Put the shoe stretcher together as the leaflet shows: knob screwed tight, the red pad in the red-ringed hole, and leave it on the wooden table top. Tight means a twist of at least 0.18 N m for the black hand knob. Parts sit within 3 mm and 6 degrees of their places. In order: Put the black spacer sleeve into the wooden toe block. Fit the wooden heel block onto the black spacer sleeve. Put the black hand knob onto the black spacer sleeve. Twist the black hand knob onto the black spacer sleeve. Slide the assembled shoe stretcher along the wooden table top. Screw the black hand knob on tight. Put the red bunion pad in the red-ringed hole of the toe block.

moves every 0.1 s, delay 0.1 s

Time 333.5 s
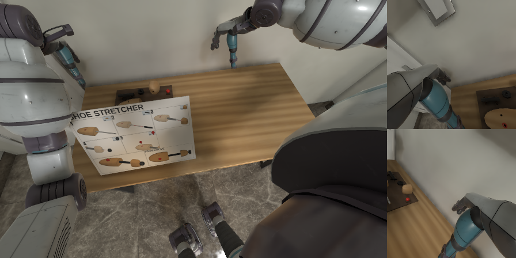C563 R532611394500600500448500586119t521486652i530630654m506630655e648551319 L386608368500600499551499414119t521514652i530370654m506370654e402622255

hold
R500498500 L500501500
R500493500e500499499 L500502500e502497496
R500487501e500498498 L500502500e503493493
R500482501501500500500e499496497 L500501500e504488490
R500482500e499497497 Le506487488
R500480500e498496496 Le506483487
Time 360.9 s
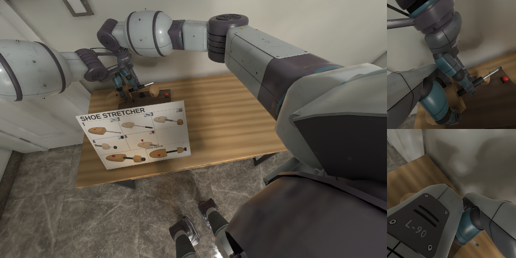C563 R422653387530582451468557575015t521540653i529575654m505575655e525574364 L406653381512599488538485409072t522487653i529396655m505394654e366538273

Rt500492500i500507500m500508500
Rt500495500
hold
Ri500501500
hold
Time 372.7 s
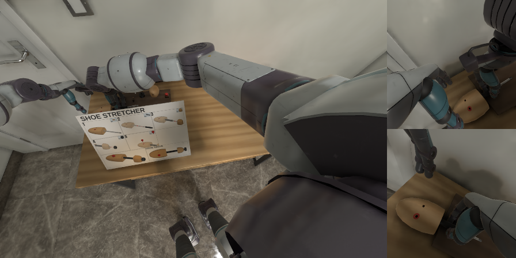C563 R391681374504594467491533594010t521543653i530573654m505574654e504588351 L356660370520598502509500400097t521501654i530384655m506383655e349555242

R493502501
R496502501501500501500
Re498497500
R500500500
hold
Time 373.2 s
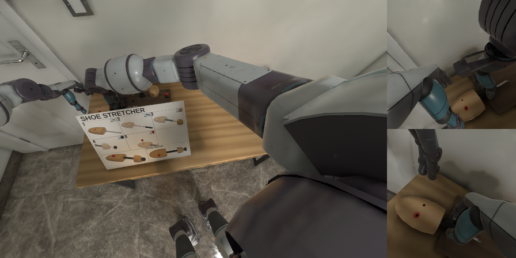C563 R389682375503595469491531595010t522543653i530573654m506574654e500588350 L356660370520598502509500400097t521501654i530384655m506383655e349555242

hold
hold
hold
hold
R500499500
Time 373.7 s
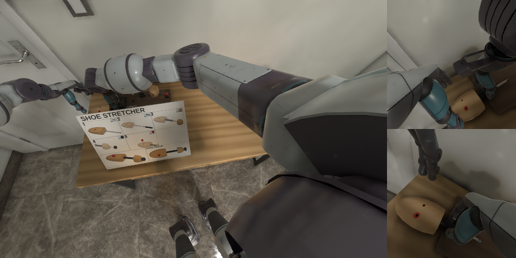C563 R389682375503595469491531595010t522543653i530573654m506574654e500588350 L356660370520598502509500400097t521501654i530384655m506383655e349555243

hold
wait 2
Rt503516495i499490496m500494497
R500500500t501506499i500497499m500498499
Rt500499500i500501500m500501500
hold
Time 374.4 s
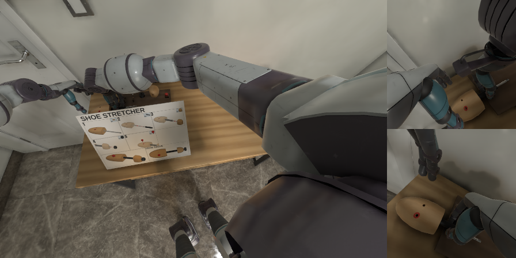C563 R389682375503595469491531595011t522542653i529573654m506574654e500588350 L356660370520598502509500400097t521501654i530384655m506383655e349555243

Ri500501500m500501500
Rt500500499m500501500
Rt500497500i500503500m500503500
Rt500493500i500507500m500507500
Rt500493500i500507500
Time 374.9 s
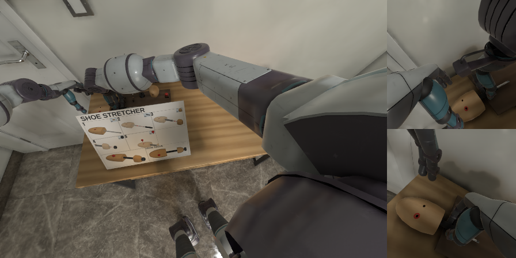C563 R389682375503595469491531595016t521540653i530576654m506577655e500588350 L356660370520598502509500400097t521501654i530384655m506383655e349555243

Rm500504500
Rm500501500
Rt500500501
hold
Ri500502501
hold
R500496502
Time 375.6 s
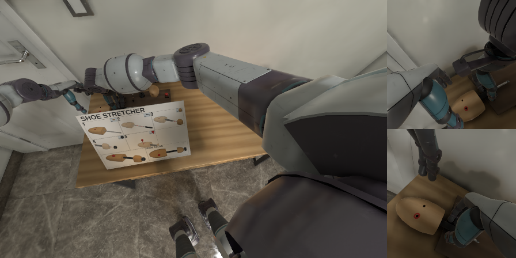C563 R389682375503595469491531595028t521533654i530582654m506583655e500588350 L356660370520598502509500400097t521501654i530384655m506383655e349555243

R500490504
R500481507
R501474510500502499500t500499500
R507473513502508499500t500495500i500504500m500504500 L502500500
R514476514504515499500t500492500i500507500m500507500 L504501500500499500500
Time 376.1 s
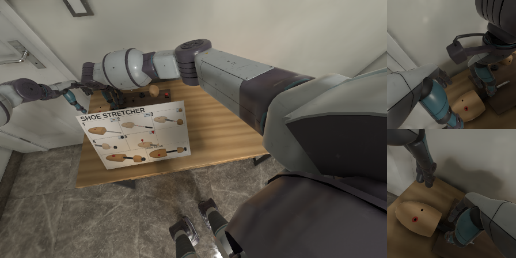C563 R389676377503595469492531595029t521533654i530583655m506583655e501585352 L356660370520598502509500400097t521501654i530384655m506383655e349555243

R524483515506523498500t500490500i500510500m500510500e511490510 L506502501
R530486518508528497500t500489500i500510500m500511500e510492509 L508502501
R533488519509532496500t500489500i500511500m500511500e508495506 L508502501500499500500
R534489518509533496500t500489500i500511500m500511500e506499503 L508502501
R534489518509533496500t500491500m500508500e503499502 L508502502500499500500
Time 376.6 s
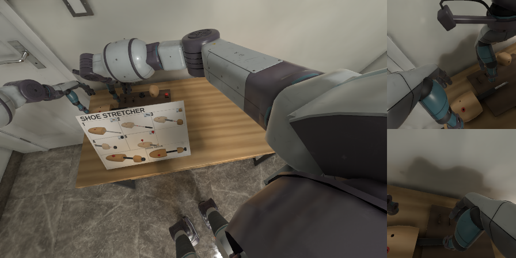C563 R401666386495598481532520593057t521519654i530597655m506597655e507580356 L359661370520598502511500401097t521501654i530384655m506383655e349554244

R533490517509533496500e501500500 L508502501499499500500
R533493517509534496500e498503498 L510505501499498499500
R533495518509534496500e496504497 L510506501
R533499518509533495500 L512508502500499500500
R533503518509533495500 L513510502500498500500
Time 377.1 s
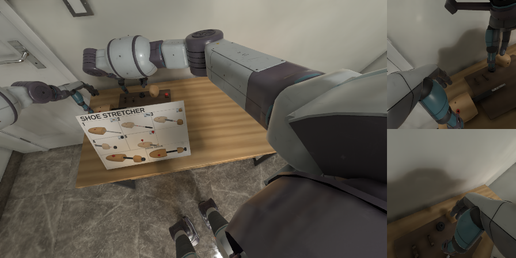C563 R417661396493600501579505561073t521511654i530605655m506605655e509581357 L363663371520598502513499401097t521501654i530384655m506383655e350552246

R532505518509533496500 L514512502
R530507517509532496500 L513513502500498500500e504506506
R526510514508527497500 L511513501e503509504
R519512511506521497500 L509513501500499500500
R511513506503512498500 L505510501
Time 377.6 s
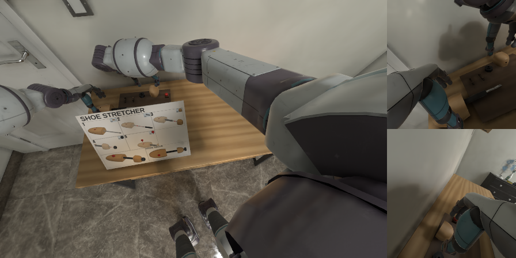C563 R433664406504599517599495510073t521511654i530605655m506605655e505586353 L369669372520598503516499401097t521501654i530384655m506383655e352553250

R505511502501505499500 L503508501
R502506501 L500503500
R500502500501500500500
hold
hold
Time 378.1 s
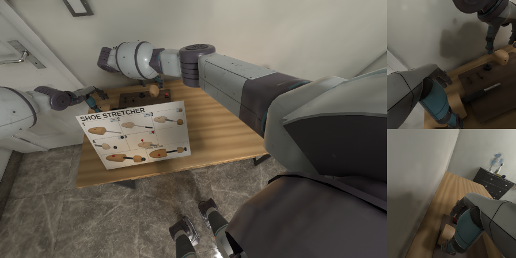C563 R437668408507598519600493499073t521511654i530605655m506605655e503588351 L371672372520598503516499401097t521501654i530384655m506383655e353555251

R500500500 L500501500
hold
hold
R500500500
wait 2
L500504500
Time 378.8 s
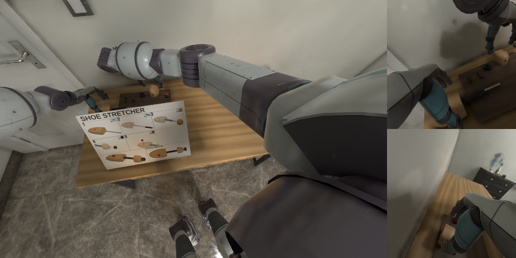C563 R437668408507598519600493499073t521511654i530605655m506605655e503588351 L371672372520598503516499401097t521501654i530384655m506383655e353555251

L500508500
L500514500
L499517500
R500500500 L500520499
L499519500e505511505
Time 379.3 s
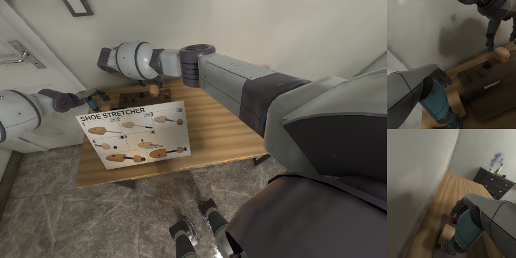C563 R437668408507598519600493499073t521511654i530605655m506605655e503588351 L371677372520598502516499401097t521501654i530384655m506383655e354559252

L500515500501501500500e504509505
L500511500t500501500m500501500e503507503
L499508500t500497500i500503500m500505500e502506501
L500505500t500494500i500507500m500508500e502504501
L500503500t500491500i500510500m500510500e501502501
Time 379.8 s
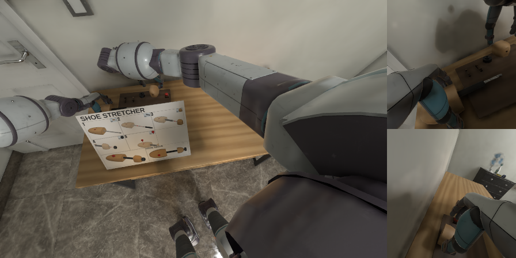C563 R437668408507598519600493499073t521511654i530605655m506605655e503588351 L371684372520598503515500401096t521501654i530385655m506385655e356563254

Lt500491500i500510500m500511500e500500501
Lt500492500i500510500m500506500
Lt500503500i500503500m500498500
Lt500497500i500502500m500503500
Lt501480499i499511499m500508499
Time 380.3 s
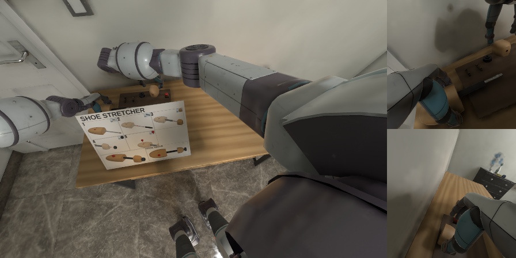C563 R437668407507598519600493499073t521511654i530605655m506605655e503588351 L371684372520598503515500401077t521493654i530397655m506394655e356564254

Lt502465496i499521497m500513498
Lt502461494i499524496m500514497
Lt502460494i500526496m501517497
Lt502460493
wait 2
R500504500
R500509500
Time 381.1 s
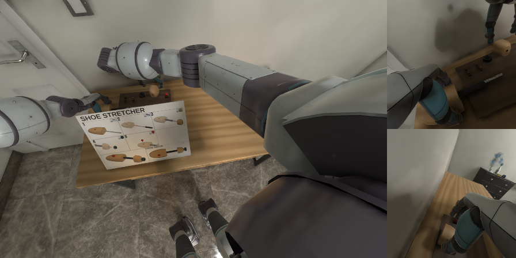C563 R437668408507598519600493499073t521511654i530605655m506605655e503588351 L371685372520598503515500401073t522490654i531398655m506395655e356564254

R500515500e494502496
R499518500
R499519500
R500519499500499501500
R500516499
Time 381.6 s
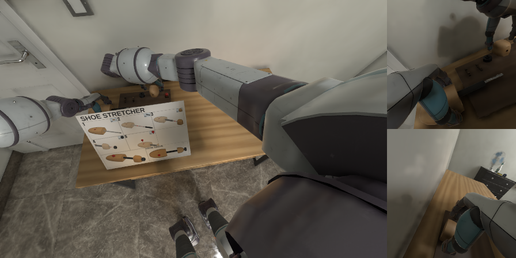C563 R436676408507598519600493499073t521511654i530605655m506605655e500590348 L371685372520598503515500401073t522490654i531398655m506395655e356564254

R500512500t500501500m500498500
R499508500t500505500i500497500m500495500
R500505500t500508500i500493500m500491500
Rt500511500i500490500m500490500
Rt500509500i500495500m500495500
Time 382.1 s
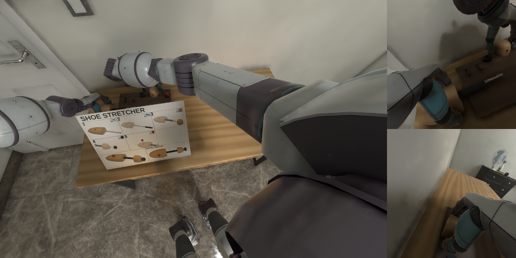C563 R436681407506598519600494500062t521516654i530600655m506598655e498593346 L371685372520598503515500401073t522490654i531398655m506395655e356564254

Rt500503500i500495500m500495500
Rt500499499i500498499m500499499
Rt501507499i500492499m500496499
Rt502518497i500488498m500495498
Rt502524495i500485497m500493498
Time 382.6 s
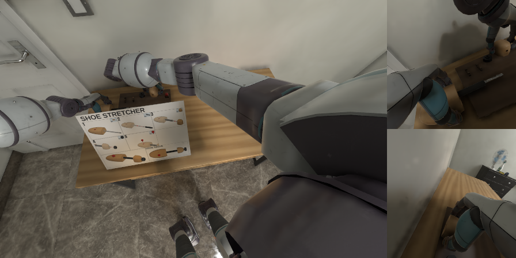C563 R436681407506598519600494500052t521520653i530594655m506593654e498593346 L371685372520598503515500401073t522490654i531398655m506395655e356564254

Rt502523496
Rt502524495i499483497m500492498
hold
hold
R500494500 L500496500
R500487500 L500490500
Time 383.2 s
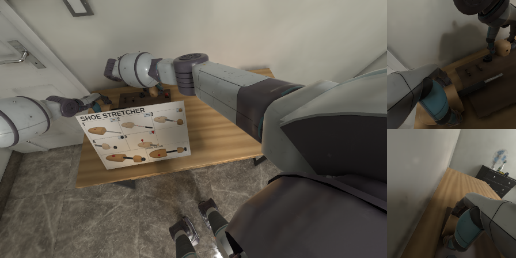C563 R436681407506598519600494500050t521522653i530593655m506592654e498593346 L371685372520598503515500401073t522490654i531398655m506395655e356564254

R500477501500499500500 L500481500e494493492
R499472500500497500500 L500475500500499500500e492494488
R498472499500491500500 L500474500500498501500e493492489
R497477499500484499500 L501476501500497500500e495489494
R497483500500476499500 L502481503500495500500
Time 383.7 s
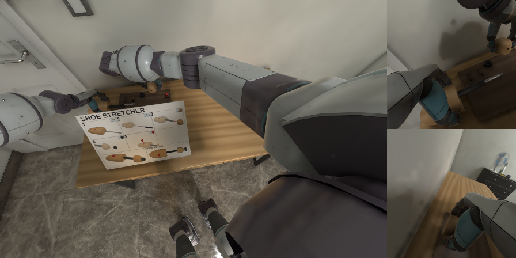C563 R436670407505598520600494505050t521522653i530593655m506592654e504589351 L371676372520598503517500401073t522490654i531398655m506395655e353561250

R496488500500471499500e530487518 L503487502499494500500
R496491500500469499500e532485518 L502488502499494500500
R494489501501468500500e532483517 L502486503500494500500
R494489501501468500500e533483515 L501485503500494500500
R495490500501468500500e533483514 L502487502500494500500
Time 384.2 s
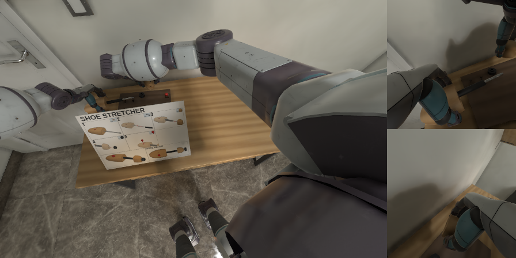C563 R433664407497598521585492552050t521522653i529593655m506592654e519582359 L371668373520598505526500404073t522490654i531398655m506395655e352557248

R495490500500468500500e533483513 L502487502500494500500
R495489501500468500500e534482512 L502487503500493500500
R495489502500468500500e534482511 L503487503500493500500
R495490501501468500500e534482510 L502487503500494500500
R494489501501468500500t501524496e534482508 L502486503500494500500
